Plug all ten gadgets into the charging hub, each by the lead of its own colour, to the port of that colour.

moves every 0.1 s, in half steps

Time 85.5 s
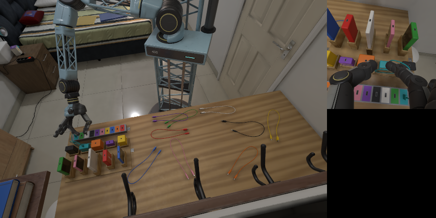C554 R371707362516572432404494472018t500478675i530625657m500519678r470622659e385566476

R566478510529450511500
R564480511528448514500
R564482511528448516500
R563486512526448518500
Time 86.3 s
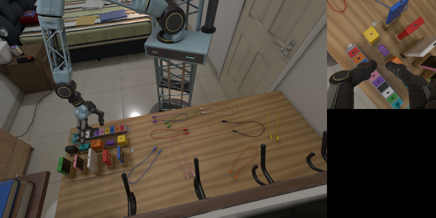C554 R397702369527594478452493412018t500478675i530625657m500519678r470622659e406534431

R561500513510444520500
R560504512507442515500
R558504513505442509500
R555506513502442503500
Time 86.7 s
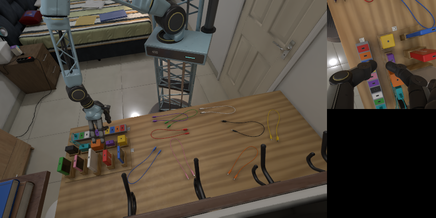C554 R410702372523597493494494400018t500478675i530625657m500519678r470622659e415529420

R555506513502442499500
R555508513503442498500
R555508513502442496500
R554508511504442495500
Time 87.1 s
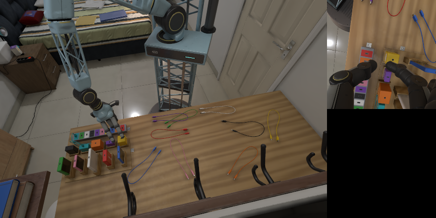C554 R422704375525597504538495407018t500478675i530625657m500519678r470622659e418529415

R551508511504442495500
R553510510505442496500
R554512511506442495500
R554512511506442495500
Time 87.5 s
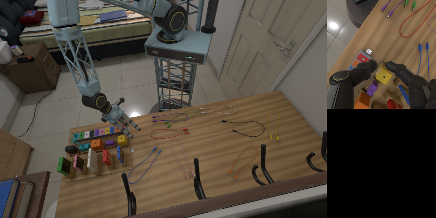C554 R434706378523596518574495433018t500478675i530625657m500519678r470622659e422531407

R551510511506444495500
R551510511508442497500
R554512511509442498500
R556512510507442499500
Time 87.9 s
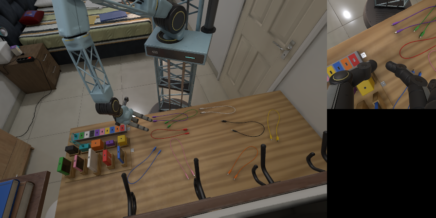C554 R445708381515594532595495470018t500478675i530625657m500519678r470622659e430533396

R556512510507442499500
R554512511508444501500
R554512511508444501500
R557512512508442501500
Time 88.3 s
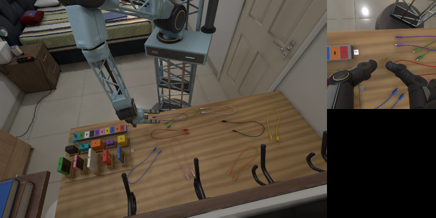C554 R456711384499592540599495513018t500478675i530625657m500519678r470622659e444535382

R557512514510442503500
R557510514509444505500
R555510513506444505500e597514445
R557512514506446505500e573522457
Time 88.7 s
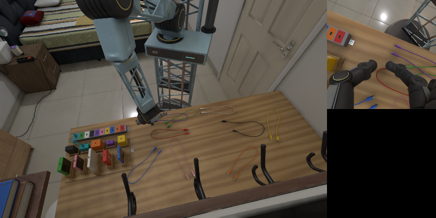C554 R467713387479589541584495554018t500478675i530625657m500519678r470622659e465537369

R555512516506448505500e577526458
R537508509504464505500e562516469
Re529506488
hold
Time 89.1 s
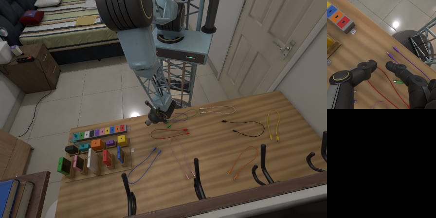C554 R475715389466587536567495574018t500478675i530625657m500520678r470622659e477540363

hold
R525506506502476503500e531514484
R551512514505454506500
R563514519506446508500
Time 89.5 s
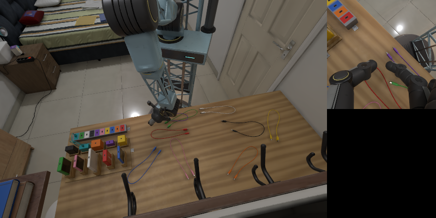C554 R480716390459586532554495584018t500478675i530625657m500519678r470622660e485543360

R563512517503444508500
R563514519502444509500
R564514521502444509500e632546481
R570516522502442509500e630554488
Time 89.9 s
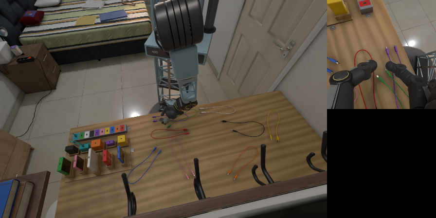C554 R493719394445582513515495599018t500478675i530625657m500520678r470622660e513551354

R571516523500442510500e635558494
R574518524499444508500
R575520525498446507500
R568526523498452507500
